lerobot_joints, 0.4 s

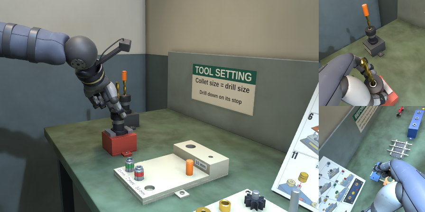R joints 133 58 -99 131 -97 98 -10, 470 -228 1219, 65 38 -66, 18 -92 -35, 96, tips 15 -12 123, 21 106 124, 4 106 125, -13 107 122, -28 104 102. L joints 90 92 -101 115 42 -68 117, 487 525 969, 39 -12 -91, -30 -96 -1, 42, tips 25 -17 125, 23 -74 125, 5 -73 124, -9 -40 56, -22 -41 51. Torso joints 700. Camera 172 -138 1169, 55 80 -24, 83 -56 1
{"right_j1.pos": 133.3, "right_j2.pos": 57.9, "right_j3.pos": -98.7, "right_j4.pos": 131.4, "right_j5.pos": -97.2, "right_j6.pos": 98.1, "right_j7.pos": -10.3, "right_grip.pos": 100, "right_thumb_x.pos": 14.9, "right_thumb_y.pos": -12.0, "right_thumb_z.pos": 123.1, "right_index_x.pos": 21.1, "right_index_y.pos": 105.6, "right_index_z.pos": 124.2, "right_middle_x.pos": 3.9, "right_middle_y.pos": 106.3, "right_middle_z.pos": 125.3, "right_ring_x.pos": -12.6, "right_ring_y.pos": 106.7, "right_ring_z.pos": 121.6, "right_little_x.pos": -28.2, "right_little_y.pos": 104.4, "right_little_z.pos": 102.2, "left_j1.pos": 90.0, "left_j2.pos": 91.6, "left_j3.pos": -101.0, "left_j4.pos": 114.7, "left_j5.pos": 41.8, "left_j6.pos": -67.8, "left_j7.pos": 117.0, "left_grip.pos": 43, "left_thumb_x.pos": 24.6, "left_thumb_y.pos": -16.8, "left_thumb_z.pos": 124.8, "left_index_x.pos": 23.4, "left_index_y.pos": -74.0, "left_index_z.pos": 125.1, "left_middle_x.pos": 4.8, "left_middle_y.pos": -73.0, "left_middle_z.pos": 123.8, "left_ring_x.pos": -9.4, "left_ring_y.pos": -40.4, "left_ring_z.pos": 56.5, "left_little_x.pos": -21.7, "left_little_y.pos": -41.3, "left_little_z.pos": 50.9, "t1.pos": 699.8}

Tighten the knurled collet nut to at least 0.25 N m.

{"right_j1.pos": 133.5, "right_j2.pos": 57.8, "right_j3.pos": -98.6, "right_j4.pos": 131.7, "right_j5.pos": -96.9, "right_j6.pos": 98.3, "right_j7.pos": -10.1, "right_grip.pos": 100, "right_thumb_x.pos": 14.9, "right_thumb_y.pos": -12.0, "right_thumb_z.pos": 123.1, "right_index_x.pos": 21.1, "right_index_y.pos": 105.6, "right_index_z.pos": 124.3, "right_middle_x.pos": 3.9, "right_middle_y.pos": 106.3, "right_middle_z.pos": 125.3, "right_ring_x.pos": -12.6, "right_ring_y.pos": 106.7, "right_ring_z.pos": 121.6, "right_little_x.pos": -28.2, "right_little_y.pos": 104.3, "right_little_z.pos": 102.2, "left_j1.pos": 88.9, "left_j2.pos": 83.2, "left_j3.pos": -99.5, "left_j4.pos": 113.2, "left_j5.pos": 42.9, "left_j6.pos": -87.6, "left_j7.pos": 137.6, "left_grip.pos": 51, "left_thumb_x.pos": 16.1, "left_thumb_y.pos": -14.7, "left_thumb_z.pos": 123.8, "left_index_x.pos": 23.3, "left_index_y.pos": -78.5, "left_index_z.pos": 125.1, "left_middle_x.pos": 5.9, "left_middle_y.pos": -78.6, "left_middle_z.pos": 125.0, "left_ring_x.pos": -9.4, "left_ring_y.pos": -40.4, "left_ring_z.pos": 64.0, "left_little_x.pos": -21.6, "left_little_y.pos": -39.6, "left_little_z.pos": 55.6, "t1.pos": 699.7}
